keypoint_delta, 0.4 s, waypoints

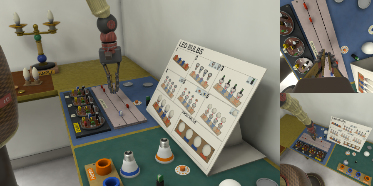R -137 423 1081, 1 100 0, 100 -1 7, 10. Base. Camera 1286, -2 39 92, 100 6 0

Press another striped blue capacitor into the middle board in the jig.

R394500530512500516482501484 B500500500
